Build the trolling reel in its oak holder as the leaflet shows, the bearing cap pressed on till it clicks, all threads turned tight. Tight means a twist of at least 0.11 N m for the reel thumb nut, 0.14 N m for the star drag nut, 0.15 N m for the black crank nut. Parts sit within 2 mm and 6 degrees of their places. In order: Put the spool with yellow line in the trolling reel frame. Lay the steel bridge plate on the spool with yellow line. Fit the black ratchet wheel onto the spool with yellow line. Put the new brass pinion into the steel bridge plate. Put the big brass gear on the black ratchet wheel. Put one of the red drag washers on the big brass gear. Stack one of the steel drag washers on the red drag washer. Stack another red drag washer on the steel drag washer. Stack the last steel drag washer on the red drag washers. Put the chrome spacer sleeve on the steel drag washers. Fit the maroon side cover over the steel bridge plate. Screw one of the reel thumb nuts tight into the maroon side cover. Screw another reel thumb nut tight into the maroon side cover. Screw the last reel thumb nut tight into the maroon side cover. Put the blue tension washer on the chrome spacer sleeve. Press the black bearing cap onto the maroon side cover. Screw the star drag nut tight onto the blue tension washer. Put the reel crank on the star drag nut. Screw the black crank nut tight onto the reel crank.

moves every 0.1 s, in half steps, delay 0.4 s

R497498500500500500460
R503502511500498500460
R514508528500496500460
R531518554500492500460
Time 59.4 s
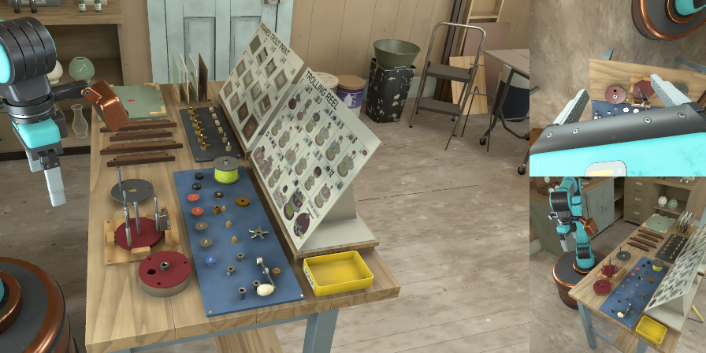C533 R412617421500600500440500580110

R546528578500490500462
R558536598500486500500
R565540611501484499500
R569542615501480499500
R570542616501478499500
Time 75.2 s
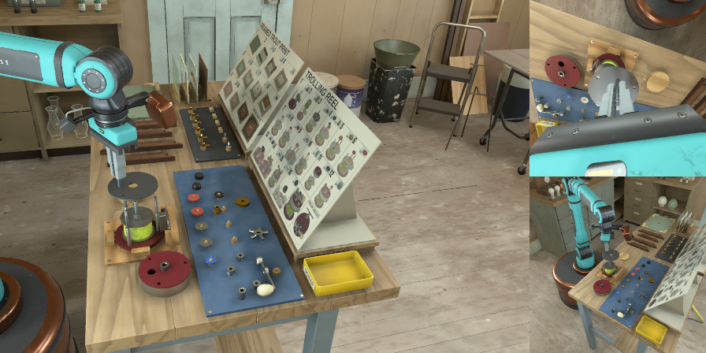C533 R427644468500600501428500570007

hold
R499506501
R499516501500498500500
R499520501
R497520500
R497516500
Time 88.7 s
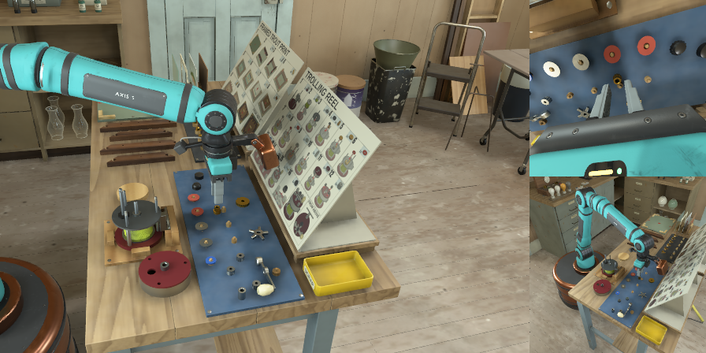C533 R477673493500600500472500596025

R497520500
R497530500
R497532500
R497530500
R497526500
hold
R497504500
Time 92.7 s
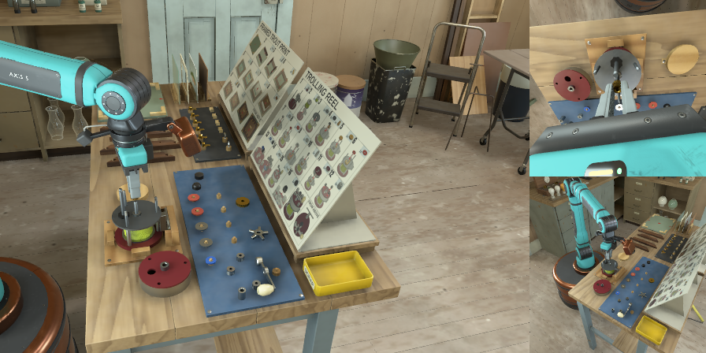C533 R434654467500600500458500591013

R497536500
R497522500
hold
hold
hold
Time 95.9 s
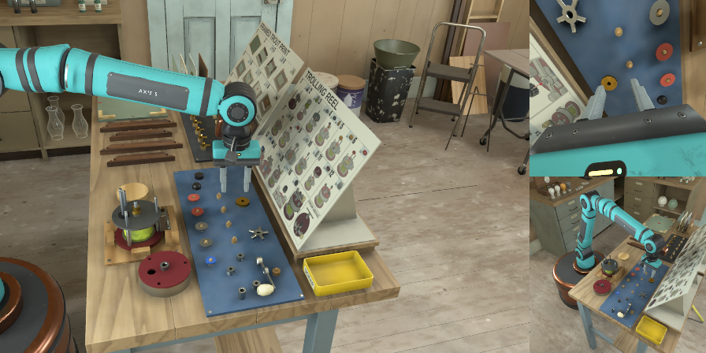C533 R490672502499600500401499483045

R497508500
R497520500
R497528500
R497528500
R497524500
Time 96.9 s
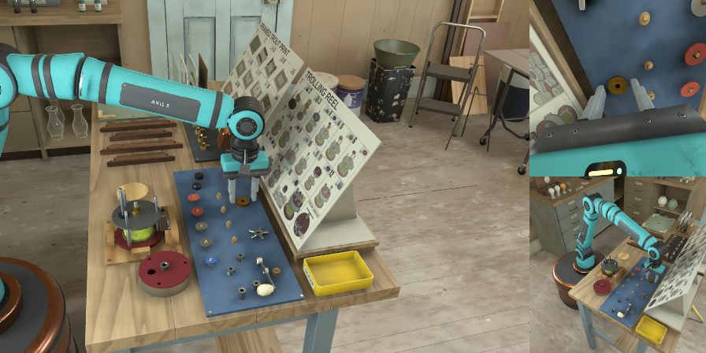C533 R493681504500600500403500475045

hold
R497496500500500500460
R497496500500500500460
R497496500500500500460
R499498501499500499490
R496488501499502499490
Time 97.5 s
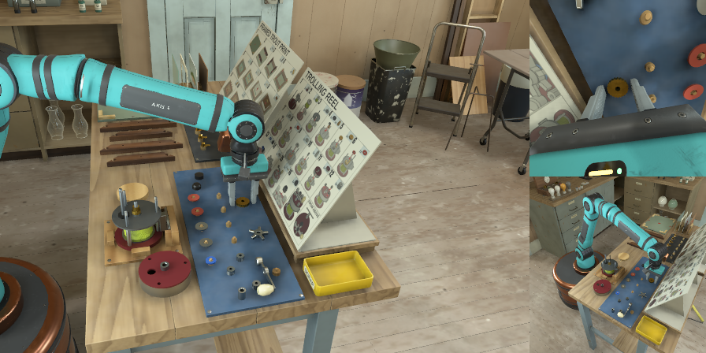C533 R493683504500600500403500475045

R496470501500504500490
R483448491500512500500
R463430480500524500500
R437420464500534500500
R415416452500540500500
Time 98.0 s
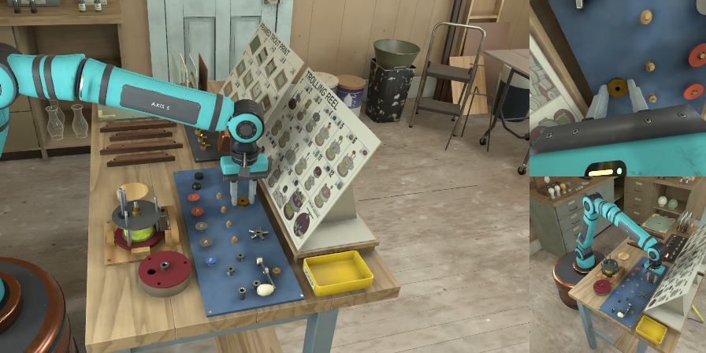C533 R493682504500600500403500475034

R401418443500542500500
R394424439500542500500
R390428437500542500500
R389432436500542500500
R386436433500542500500
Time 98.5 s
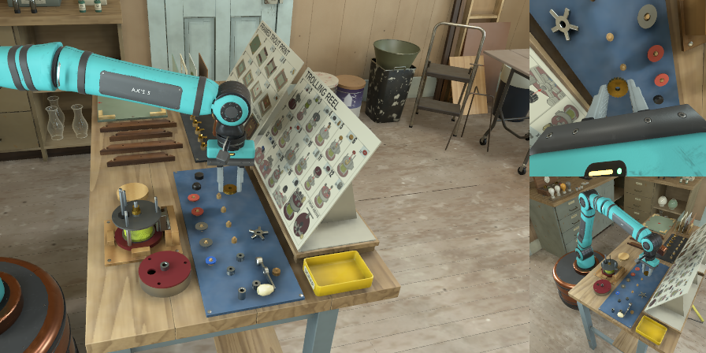C533 R483668498500600500400500495034

R383440433499542501500
R383444433499542501500
R383450433499542501500
R383456433500540500500
R384464434500540500500
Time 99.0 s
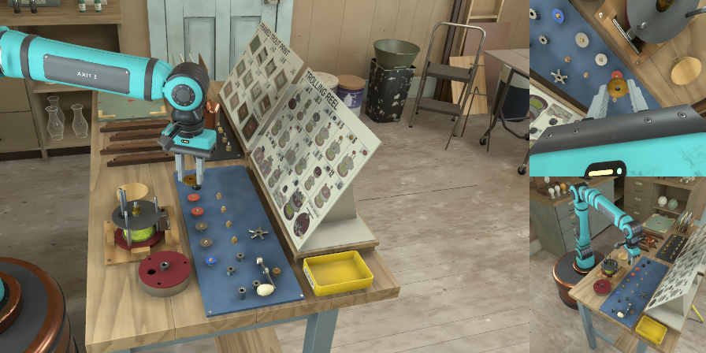C533 R460654484500600501403500526034

R397474442499536501500
R418488454499530501500
R448498470499520501500
R473500484
hold
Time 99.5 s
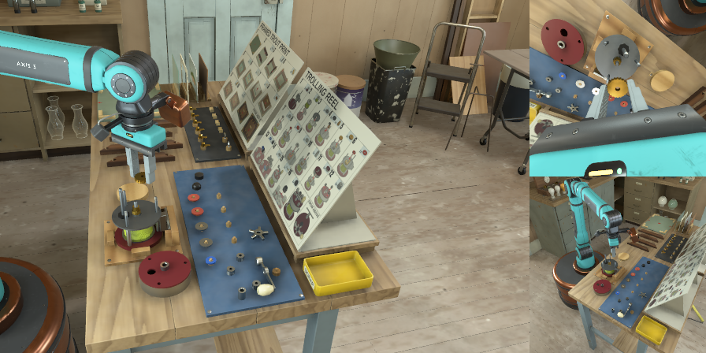C533 R439646471500600501414500551034

hold
hold
R496506499
R494516500
R494524500
R496526501
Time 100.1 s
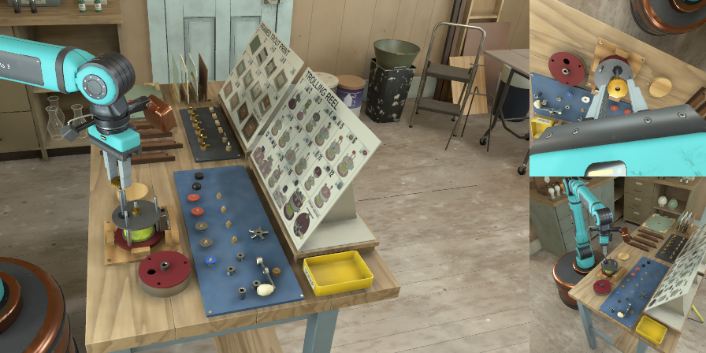C533 R428645465500600500422500563034

R497538500
R497552500
R497566500
R497572500
R499562501
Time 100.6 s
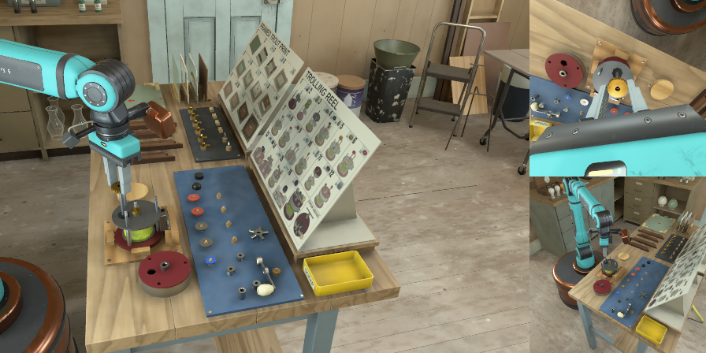C533 R427649465500600500422500563034

R499548501
R499526501
R497510500
hold
R497498500
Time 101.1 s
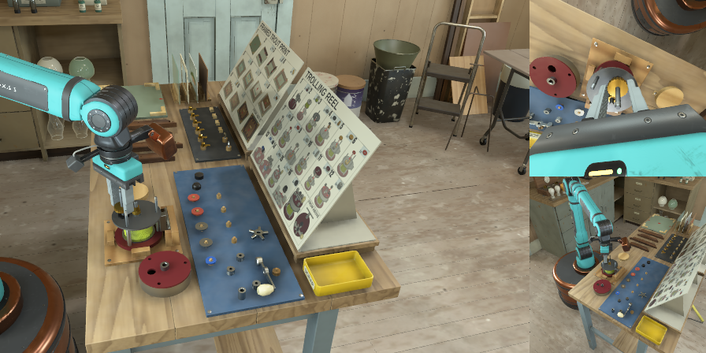C533 R428662465500600500422499563034

hold
hold
R497498500500500500510
R497498500500500500509
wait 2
R497486500
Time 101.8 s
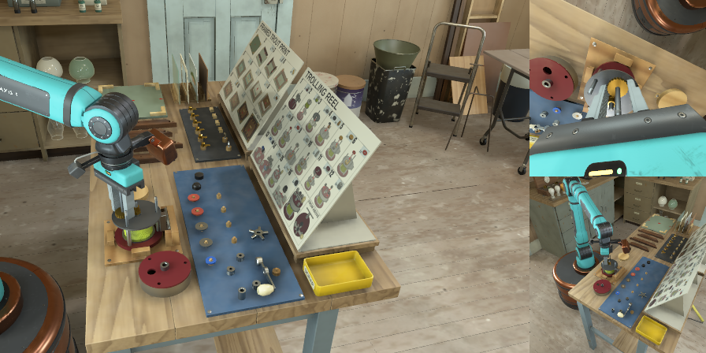C533 R428665465500600500422500563034

R497468500
R497438500
R499412501
R499404501
R500414503
R511440509
R530466521
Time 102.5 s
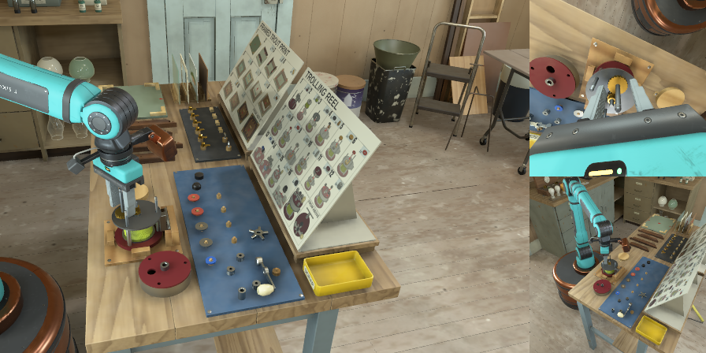C533 R428661465500600500422499563043

R554496537500500500497
R575522553
R587544563
R596558565
R596568565
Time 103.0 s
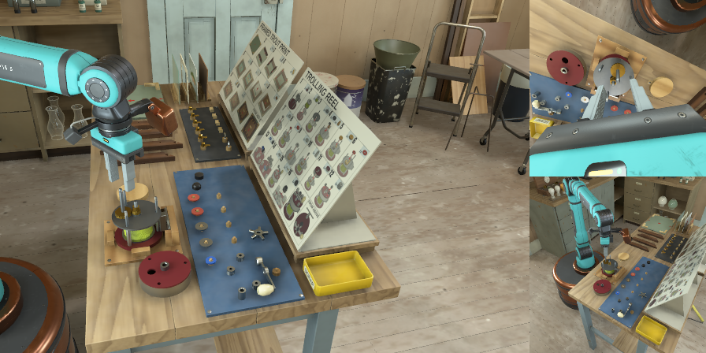C533 R430646466500600500422500563043

R592576564
R586580561
R580584556
R565578546
R547564533
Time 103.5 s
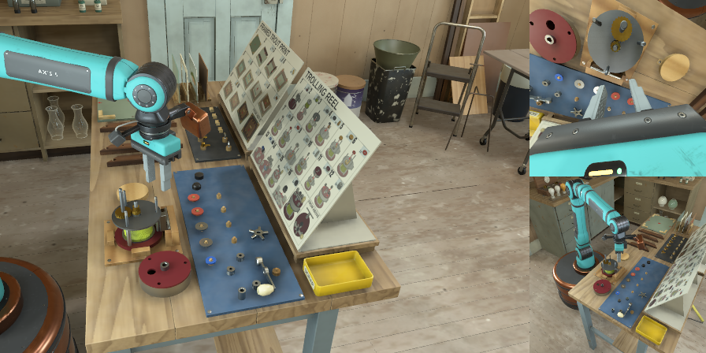C533 R448655478499600500422499563040

R525542520
R511520509
hold
hold
hold
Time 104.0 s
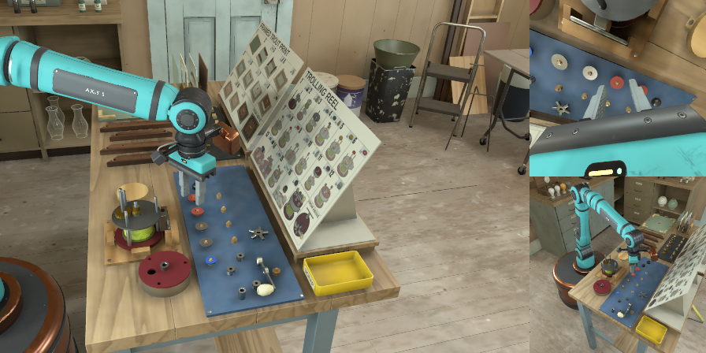C533 R464672489499600500422499563040

R496512501
R496528501
R496538501
R497534500
R497520500
R497508500
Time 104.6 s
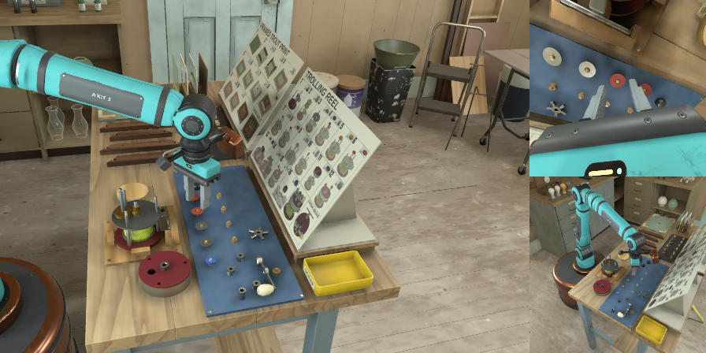C533 R466675490500600500422500563040

hold
hold
R499498501500500500460
hold
hold
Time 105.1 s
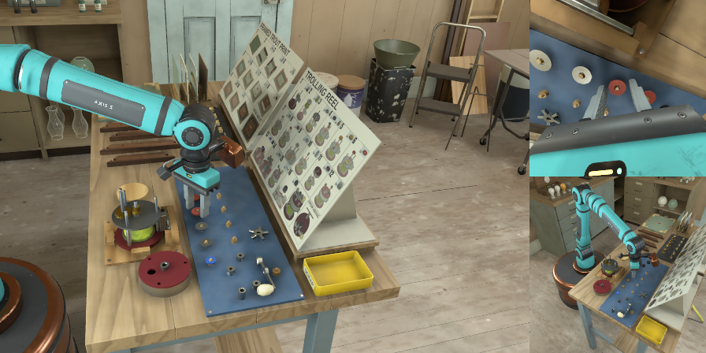C533 R465681490500600500422500563040

hold
R497494500
R497480500
R494460497
R480432489
R462414476499498499500
R441402463499496499500
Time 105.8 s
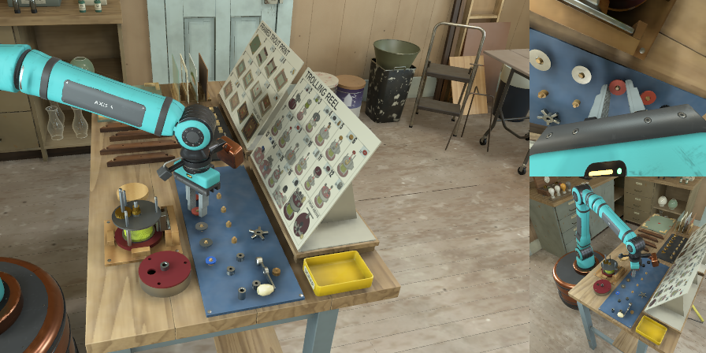C533 R465681490500600500422499563028

R428402453
R417406447500496500500
R413412443500496500500
R407418440500496500500
R404424437499496501500
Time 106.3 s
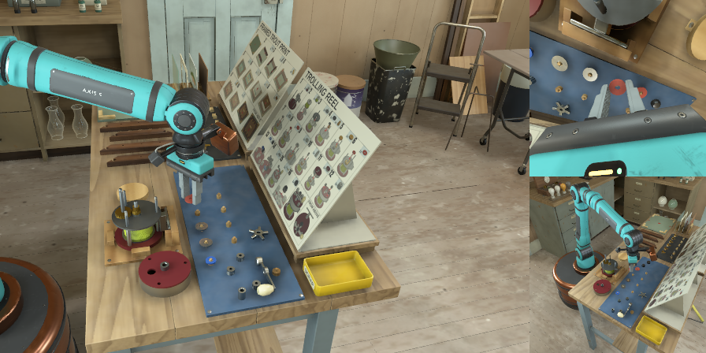C533 R461669487500600500421500562028

R403436436499496501500
R406450439499496501500
R421472452499496501500
R441490463
R466500480
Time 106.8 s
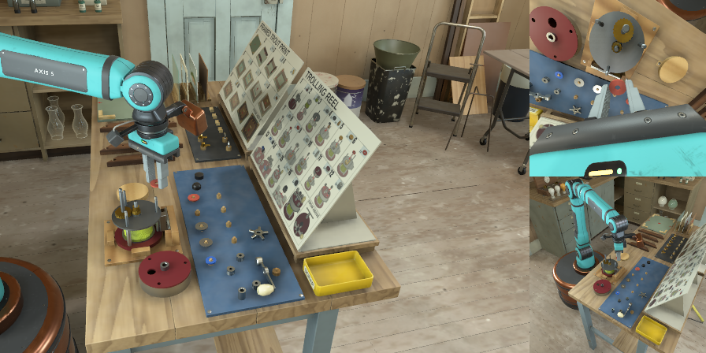C533 R443651475501600500420500559028

hold
R494498497
hold
hold
hold
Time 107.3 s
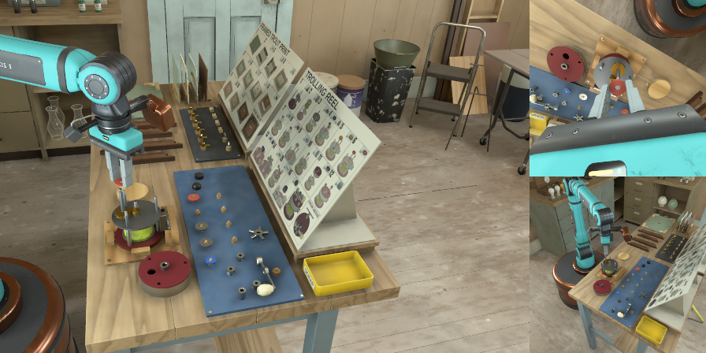C533 R428645465500600500418500557028

R496508501
R496518501
R496524501
R497524500
R497532500
R497544500
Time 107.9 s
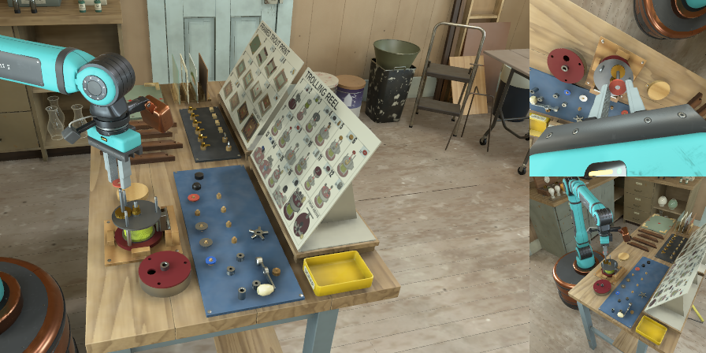C533 R428645465500600500418500557028

R497558500
R497564500
R497556500
R497544500
R497524500
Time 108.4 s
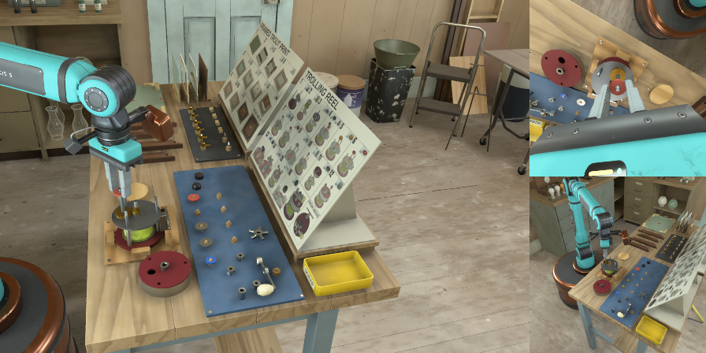C533 R428652465500600500418500557028

hold
hold
hold
R499498501500500500510
hold
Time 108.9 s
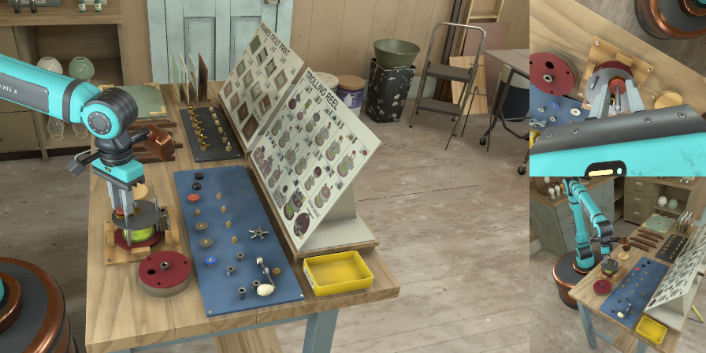C533 R428663465500600500418500557028

hold
hold
R497494500
R497478500
R497456500
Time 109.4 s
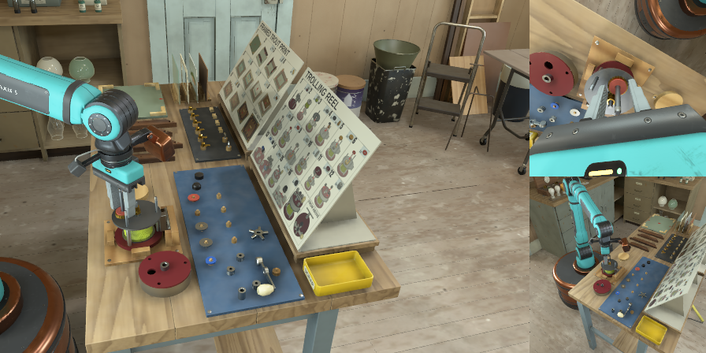C533 R428664465500600500418500557038

R497428500
R497410500
R500412503
R507428504
R528456509
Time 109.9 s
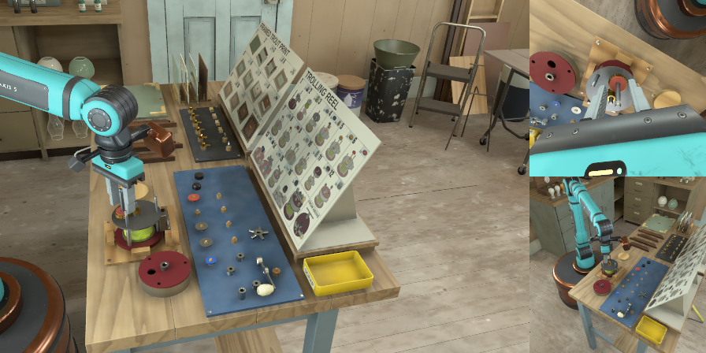C533 R428660465500600500418500557038

R554478514
R583506522
R603526527
R613546529
R613560529
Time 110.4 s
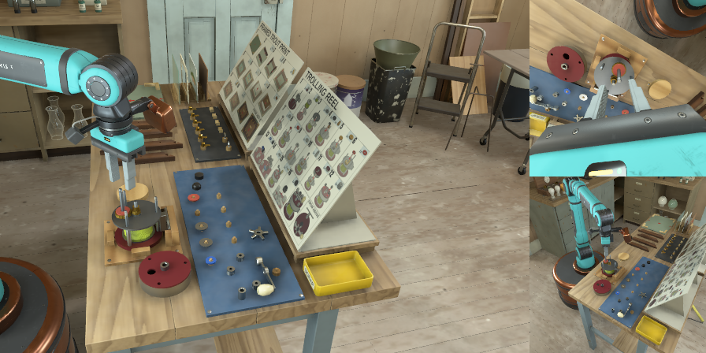C533 R430645466500600500418500557038

R606572527
R597582527
R585590523
R569592519
R549578513
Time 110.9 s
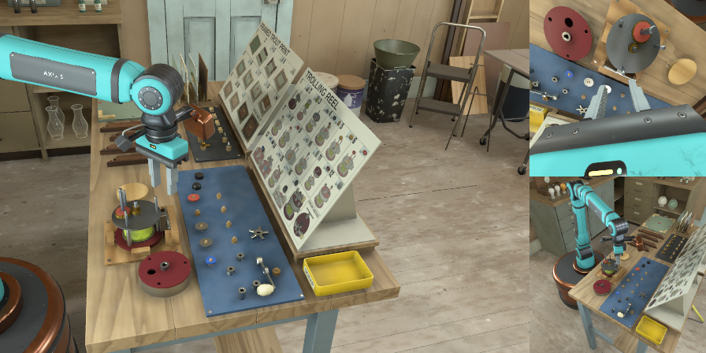C533 R452653471499600499418500557038

R530560510
R513534504
hold
hold
hold
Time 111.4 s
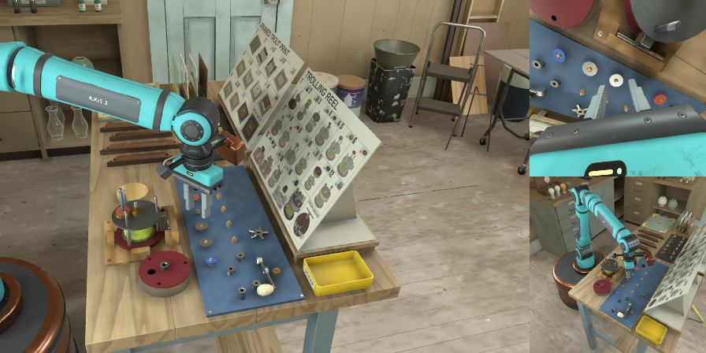C533 R469671475499600499418500558038

R499512501
R499526501
R499536501
R497534500
R496522501
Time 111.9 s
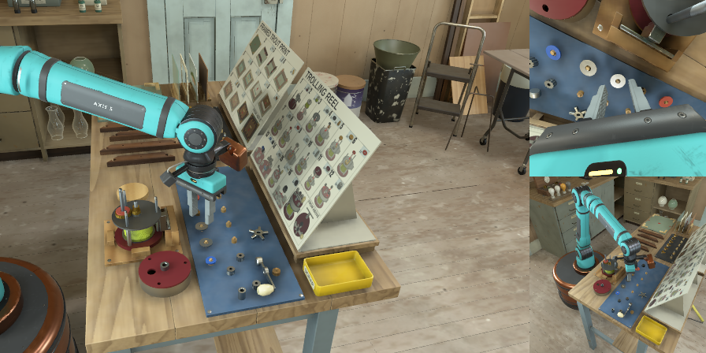C533 R470675476500600500418500557038

hold
hold
hold
hold
R499498499501500499462
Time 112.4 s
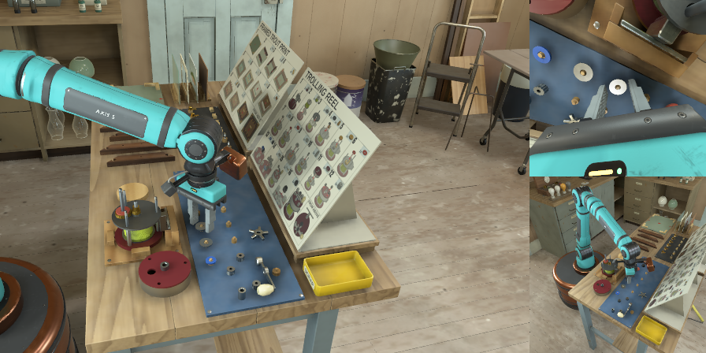C533 R470681476500600500418500557038

hold
hold
hold
R497488500
R496470501
R490440499
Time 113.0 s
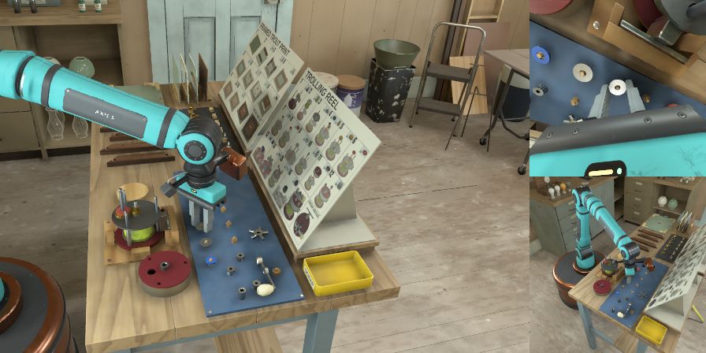C533 R470681476500600500418500557028

R479412496
R460394491500502500500
R439388487
R419394481499504501500
R405404476499504501500
R394416473499506501500
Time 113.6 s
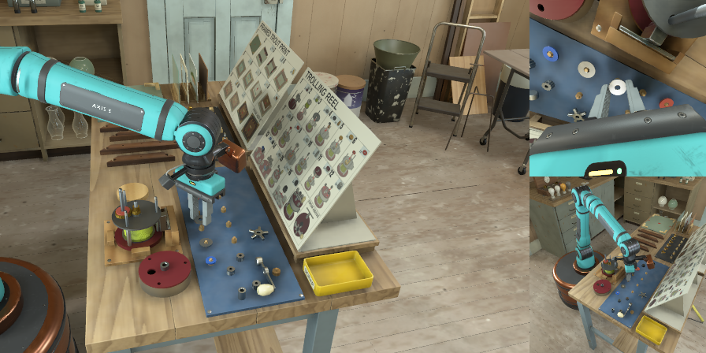C533 R469674475500600500418500557028

R387426471500506500500
R383440473500506500500
R384454471
R397472475501504501500
R419488481
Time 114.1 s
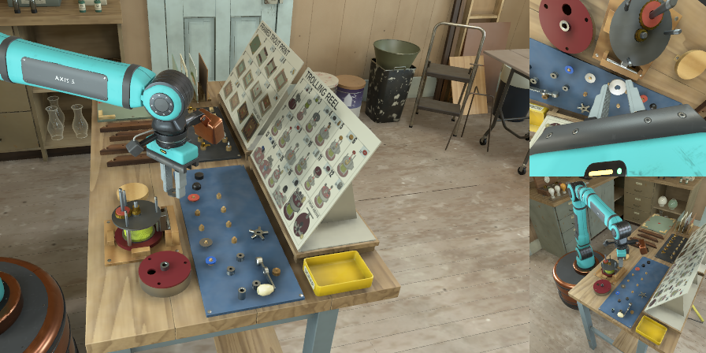C533 R453653471500600500420500559028

R446500488
R472502494499502501500
hold
hold
hold
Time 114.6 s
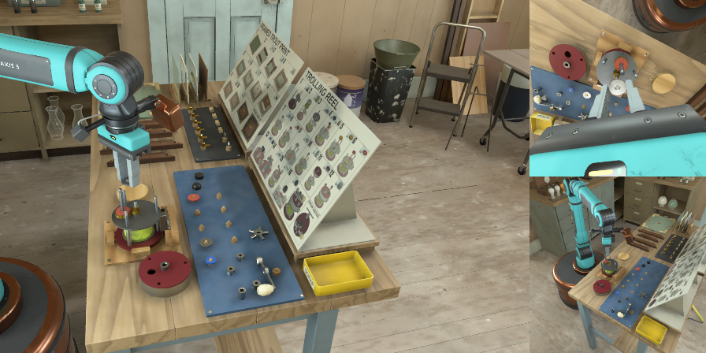C533 R432645466501600500421500562028

R497506500
R497516500
R497522500
R497524500
R497530500
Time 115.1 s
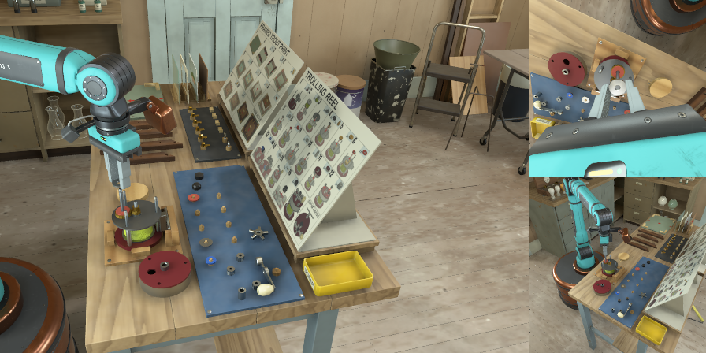C533 R428645465500600500422500563028

R497542500
R497554500
R496562501
R499554501
R499542501
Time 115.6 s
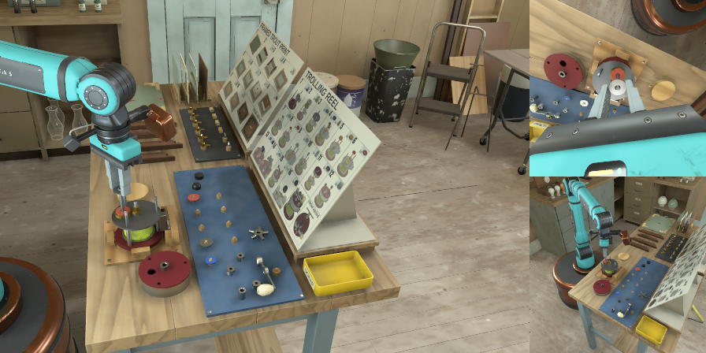C533 R428651465500600500422500563028

R497522500
R497510500
hold
hold
R497498500500500500510
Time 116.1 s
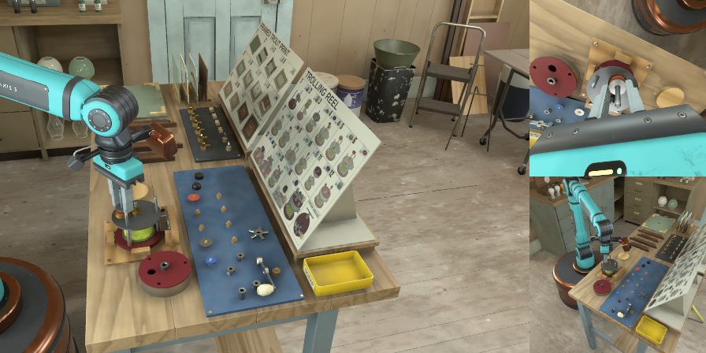C533 R428661465500600500422500563028

hold
hold
hold
R497494500
R499476501
R499454501
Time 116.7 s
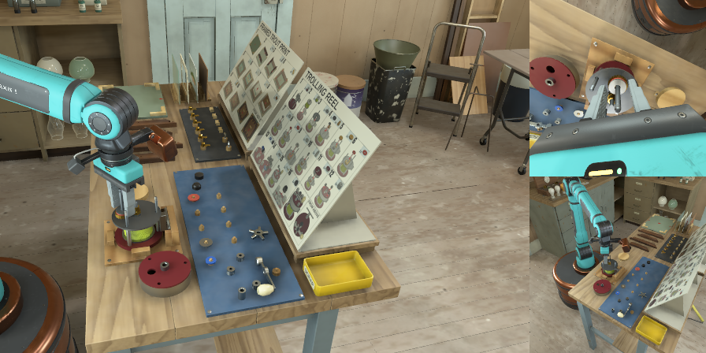C533 R428663465500600500422500563038

R499426501
R497410500
R501416504
R507438513
R522472531
R538500550
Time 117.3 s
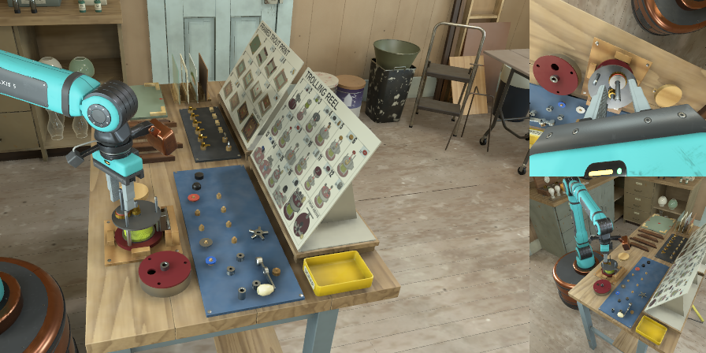C533 R428657465500600500422500563038

R556528571
R569548584
R575562592
R576570594
R575574592
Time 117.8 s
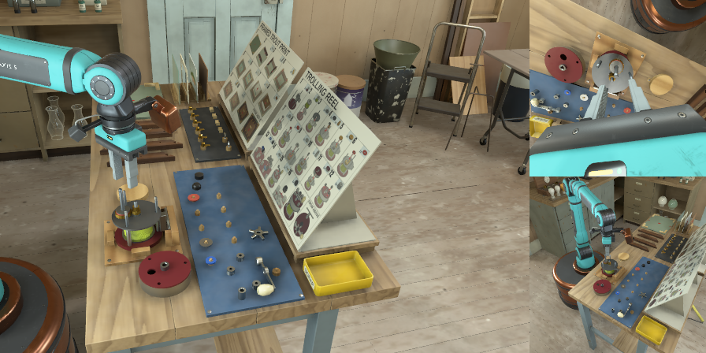C533 R431646469500600500422500563038

R575576592
R573576588
R568572582
R553558565
R538544550
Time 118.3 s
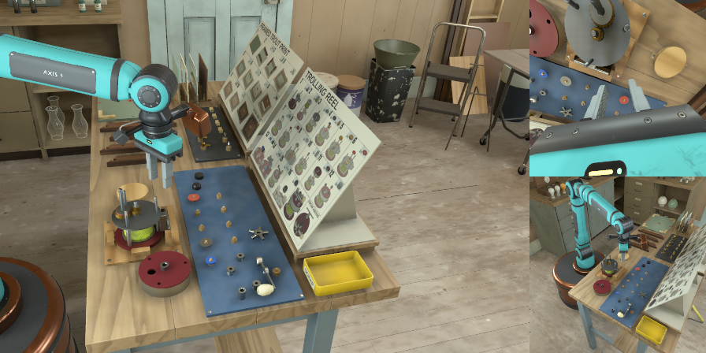C533 R447659487499600500422500563038

R520524528
hold
hold
hold
R499512501
